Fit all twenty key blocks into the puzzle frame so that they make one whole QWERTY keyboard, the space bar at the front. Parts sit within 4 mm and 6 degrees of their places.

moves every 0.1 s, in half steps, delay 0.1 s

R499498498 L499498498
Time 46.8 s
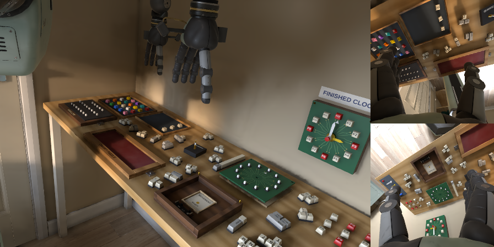C522 R512539408499600500468500595126t500425645i523574647m500574647r477574647e494446337 L479557527499600500531501405126t500576645i523426647m500426647r477426647e415446542

Ri500503499r500503499
Ri500511495r500511495
R496500498i500517491r500517491
Ri500521487r500521487
Ri500516489r500516489
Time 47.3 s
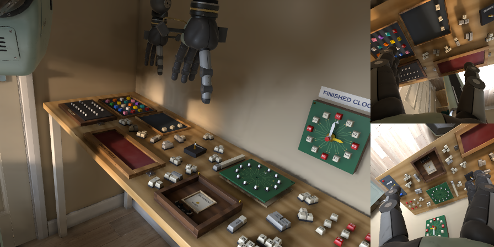C522 R512539408499600500468500595126t500425645i523586641m500574647r477586641e494446337 L479557527499600500531501405126t500576645i523426647m500426647r477426647e415446542

Ri500511492r500511492
Ri500507495r500507495
Ri500505496r500505496
hold
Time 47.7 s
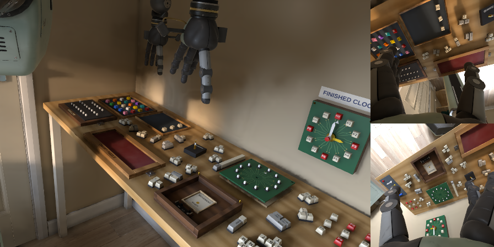C522 R512539408499600500468500595126t500424645i523602630m500574647r477602630e494446337 L479557527499600500531501405126t500576645i523426647m500426647r477426647e415446542

B497502506
Ri500502498r500502498 B489506520
B478510538
B470514552
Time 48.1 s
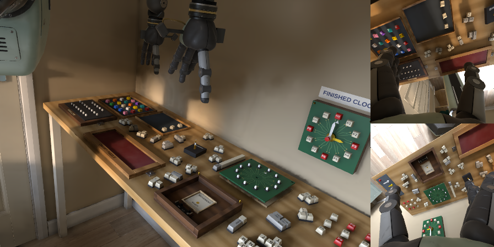C522 R510540412498600500465499594126t500424645i523600631m500574647r477600631e493446340 L472557530498600501535501406126t500576645i523426647m500426647r477426647e410446543

B467516559
B469515555
Ri500503497r500503497 B475512544
B485507527
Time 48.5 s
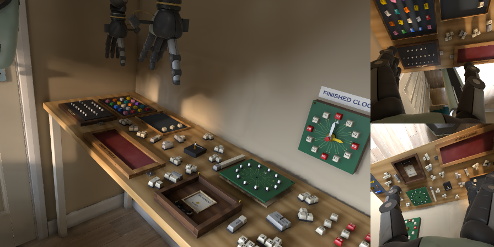C522 R490538435500600500449500586126t500424645i523601631m500574647r477601631e489446359 L433557545500600500550500414126t500576645i523426647m500426647r477426647e373446546

hold
hold
hold
hold
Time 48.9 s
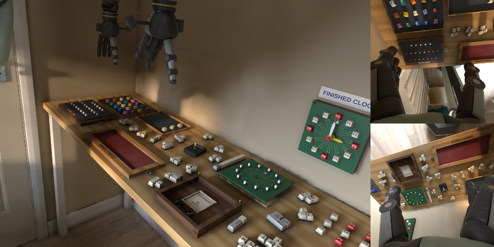C522 R490540437499600500447500585126t500424645i523601631m500574647r477601631e488446364 L430557545499600500553501415126t500576645i523426647m500426647r477426647e364446545

hold
hold
L495498499
hold
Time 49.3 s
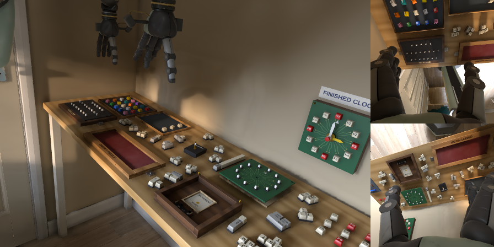C522 R488539437499600500447500585126t500424645i523601631m500574647r477601631e488446364 L428557546499600500553500415126t500576645i523426647m500426647r477426647e363446545

hold
hold
R498504497500496500500t500503500i500502498m500498500r500502498
R497512495500490500500t500506500m500494500
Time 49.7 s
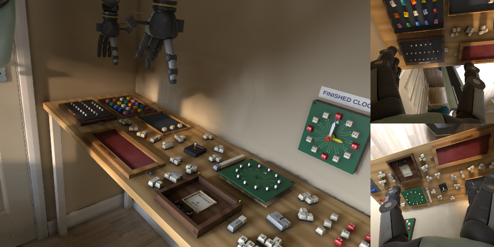C522 R489540437499600500447500585126t500425645i523600631m500574647r477600631e488446365 L429557546499600500553501415126t500576645i523426647m500426647r477426647e364446545

R498524492500482500500t500509500m500491500
R499536491500474500500t500510500m500490500
R502546492502466499500t500510500m500490500
R503552489502462499500t500508500m500490500
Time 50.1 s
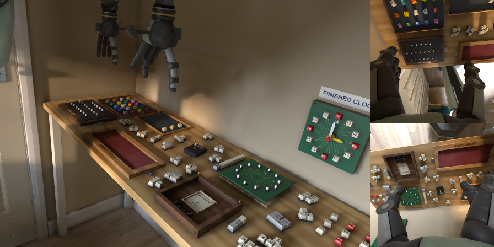C522 R489546436499600500434500575110t500435645i523600632m500563647r477600632e489448365 L429557546499600500553501415126t500576645i523426647m500426647r477426647e363446545

R503554486500462500500t500506499m500489499
R502554487500460500500t500506499m500489499
R500554488500460500500t500506500m500489500e521536504
R501554490501460502500t500507500m500489500e522542501
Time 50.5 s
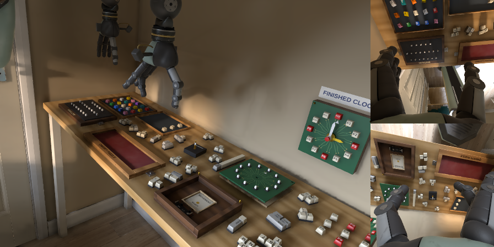C522 R490558434499600500415499552089t500443645i523600632m500549646r477600632e493454365 L429557546499600500553501415126t500576645i523426647m500426647r477426647e363446545

R503554489501462502500t500508500m500489500
R503554489500462500500t500509500m500489500e518540503
R502552487502460499500t500509499m500495500e519548500
R502554487502460499500t500509499m500496500
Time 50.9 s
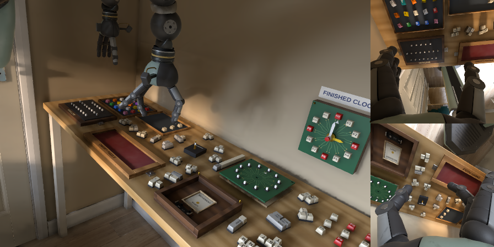C522 R491570432498600500403498525068t500451645i523600632m500537646r477600632e497462366 L429557546499600500553501415126t500576645i523426647m500426647r477426647e363446545

R502554487500460500500t500509500e515540505
R503554489500462500500t500509500e515548502
R503554489500462500500t500505500e513546502
R502554487500460500500t500505500e509536504
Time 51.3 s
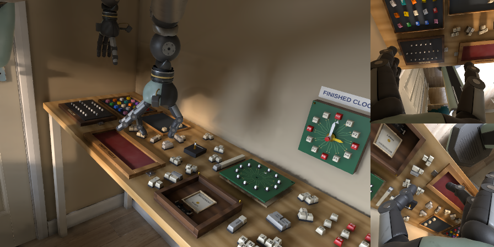C522 R492583430498600500400498495056t500461645i523600632m500535646r477600632e500472366 L429557546499600500553501415126t500576645i523426647m500426647r477426647e363446545

R503554489500460500500i500502498m500493499r500502498e510544501
R501550490500462500500t500501500i500503497m500499500r500503497e510550501
R502550487500462500500t500502500m500497500e508554498
R503546489500460500500t500501500m500503501e506546494
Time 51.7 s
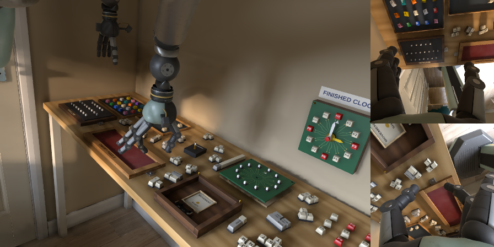C522 R492595428498600499406497465050t500463645i523599632m500532646r477599632e502482366 L429557546499600500553501415126t500576645i523426647m500426647r477426647e363446545

R503536489500460500500i500503498r500503498e503528501
R501524490500460500500e501514506
R501516490500462500500i500503497m500501500r500503497e501522495
R501514490500462500500e501524490
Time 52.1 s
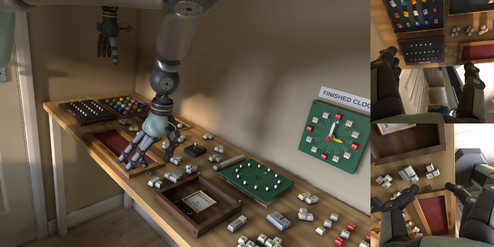C522 R493602426498600498421497439052t500464645i523601631m500534647r477601631e503488365 L429557546499600500553501415126t500576645i523426647m500426647r477426647e363446545

R503518489500466500500
R502522492500470500500
R500522493498478501500
R500516496500488500500
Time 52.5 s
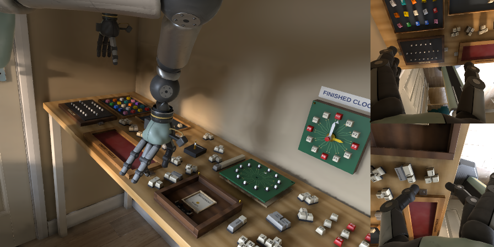C522 R494607424498600497438497421052t500464645i523603629m500534647r477603629e503493364 L429557545499600500553501415126t500576645i523426647m500426647r477426647e363447545

R498510497500494500500
hold
hold
hold
hold
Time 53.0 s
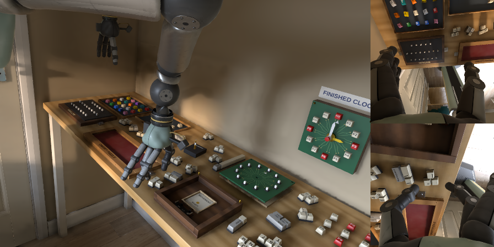C522 R494609423498600497441496419052t500464645i523603629m500534647r477603629e503494365 L429557546499600500553501415126t500576645i523426647m500426647r477426647e363446545

hold
R497496499
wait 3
R497506499
R497514502
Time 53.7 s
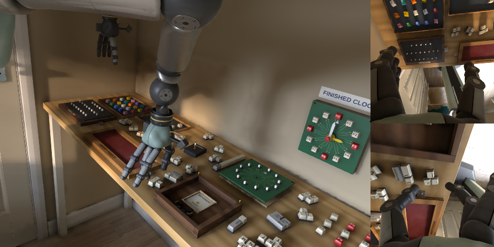C522 R494608424498600497441496419052t500464645i523603629m500534647r477603629e503494365 L429557546499600500553501415126t500576645i523426647m500426647r477426647e363446545

R497522502500502500500
R498528504
R497526502
R497520499
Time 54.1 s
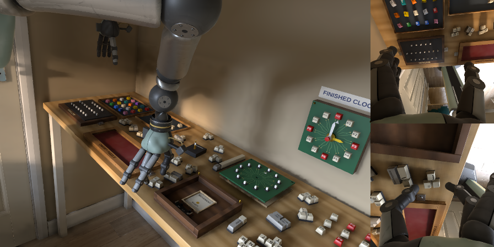C522 R493614424498600497441496420052t500464645i523603629m500534647r477603629e503497367 L429557546499600500553501415126t500576645i523426647m500426647r477426647e363446545

hold
R499502498e500510496
hold
hold
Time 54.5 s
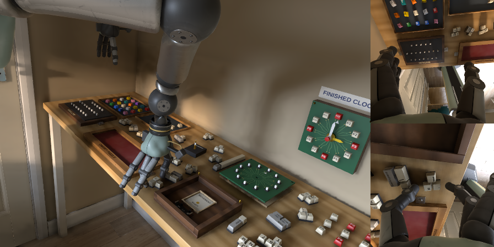C522 R493616425498600497441496420052t500464645i523603629m500534647r477603629e503499367 L429557546499600500553501415126t500576645i523426647m500426647r477426647e363446545

Rt500502500m500498500
Rt500505500m500494500
Rt500508500m500491500
Rt500511500m500489500
Rt500511500m500494500
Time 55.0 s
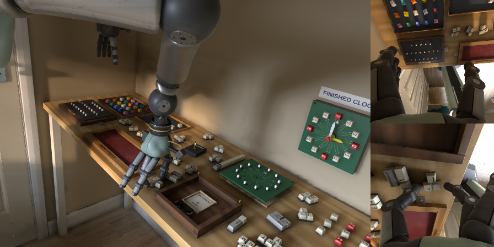C522 R493616425498600497441496420044t500468645i523603629m500529647r477603629e503499367 L429557546499600500553501415126t500576645i523426647m500426647r477426647e363447545

Rt500505500m500494500
Rt500501500m500498500
Rt500502499i500499501m500492498r500499501
Rt500506498i500495505m500488496r500495505
R497498499t500509497i500494505m500486495r500494505
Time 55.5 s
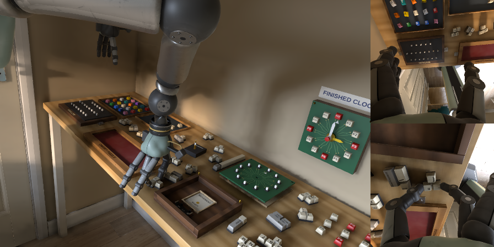C522 R493616425498600497441496420030t500474645i523602629m500522647r477602629e503499367 L429557546499600500553501415126t500576645i523426647m500426647r477426647e363447545

R497492499i500494505r500494505
R498482501500504500500t500510497i500494505m500487496r500494505
R497472507500512500500i500494505r500494505
R494466513500522500500i500493505r500493505
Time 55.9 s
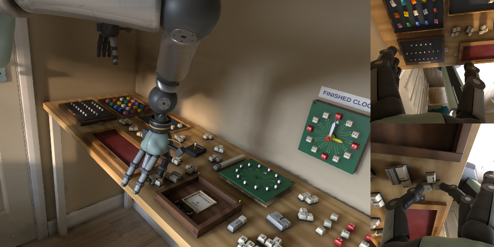C522 R493614425497600497439496421029t500475645i523595635m500522646r477595635e503499367 L429557546499600500553501415126t500576645i523426647m500426647r477426647e363447545

R490466522500534500500
R488472531500542500500
R487482536502550499500i500496502r500496502
R488492538500556500500
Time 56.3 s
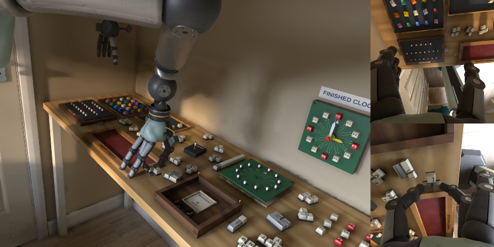C522 R491607431497600498420496440029t500475645i523589640m500522646r477589640e504497369 L429557546499600500553501415126t500576645i523426647m500426647r477426647e363447545

R486498539500558500500i500496502r500496502e501510539
R488500538500556500500i500495503r500495503
R488500538502556499500
R485500537502556499500
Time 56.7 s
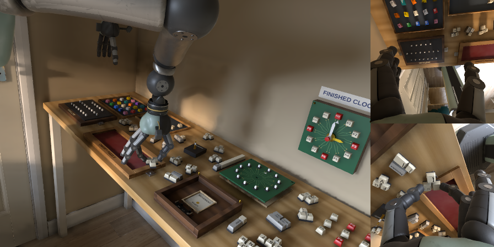C522 R488607439496600499402496479029t500475645i523583643m500522646r477583643e504499375 L429557546499600500553501415126t500576645i523426647m500426647r477426647e364446545

R486496539502556499500
R486498539500558500500
R488498538500558500500
R487498536502556499500e496510535
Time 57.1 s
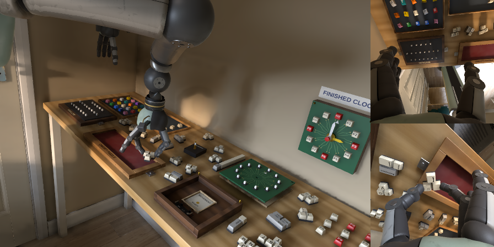C522 R485607448496600501403496523029t500475645i523581644m500522646r477581644e503503382 L429557546499600500553501415126t500576645i523426647m500426647r477426647e364446545

R487498536502556499500
R487498536502556499500
R487498533500550500500
R491500527500540500500
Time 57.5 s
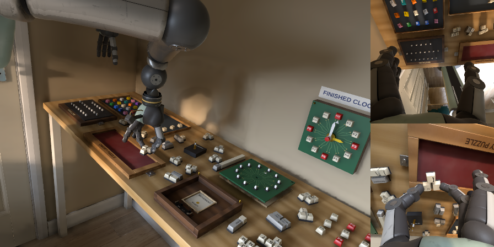C522 R483607457497600502420496560029t500475645i523581644m500522646r477581644e502505388 L429557546499600500553501415126t500576645i523426647m500426647r477426647e363447545

R493500519502528499500
R495498510502518499500
hold
R499498498500502500500
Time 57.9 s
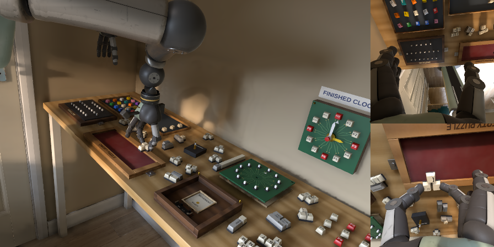C522 R481607461498600503433496575029t500475645i523581644m500522646r477581644e501507392 L429557546499600500553501415126t500576645i523426647m500426647r477426647e363447545

hold
hold
R498504497
R496508498501502502500
R496514498499502503500
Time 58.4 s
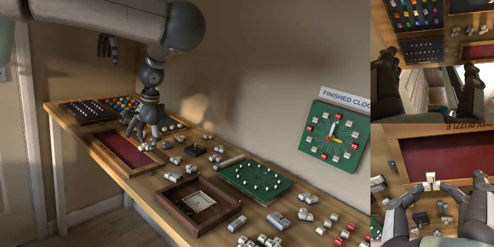C522 R481607461498600503434496575029t500475645i523581644m500522646r477581644e501508392 L429557546499600500553501415126t500576645i523426647m500426647r477426647e363447545

R496518498
R496520498
R499518498
R499516498
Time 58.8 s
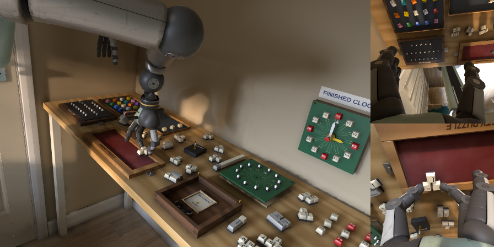C522 R481612461497600502434496575029t500475645i523581644m500522646r477581644e500510393 L429557546499600500553501415126t500576645i523426647m500426647r477426647e363447545

R499512498
R500506500
R502502499
hold
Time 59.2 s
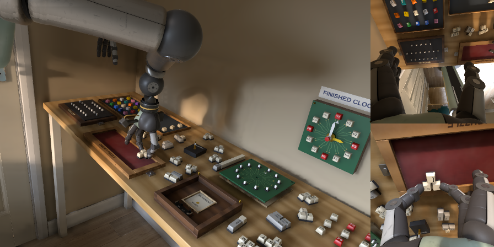C522 R481614461497600502434496575029t500475645i523581644m500522646r477581644e500512394 L429557546499600500553501415126t500576645i523426647m500426647r477426647e363447545

hold
Rt500507498m500490497
Rt500502499m500497499
Rt500499500m500501500
hold
Rt500499500
Rt500499500m500501500
R499492498t500496500m500503500
R499482498t500492500i500507496m500508500r500507496
R503470493500506500500t500490500i500512493m500510500r500512493
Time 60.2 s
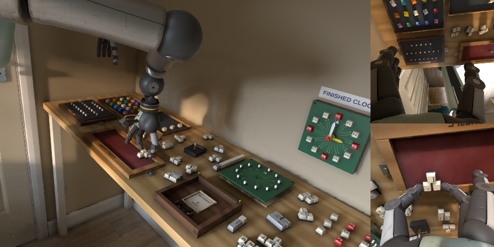C522 R481614461497600502434496575034t500473645i523581644m500525647r477581644e500512393 L429557546499600500553501415126t500576645i523426647m500426647r477426647e363447545

R507464489500514500500t500493500i500515490m500507500r500515490
R515468479500526500500i500513491r500513491
R524472469500538500500t500499500i500508493r500508493e509484464
R533482461502548499500i500506494r500506494e508490455
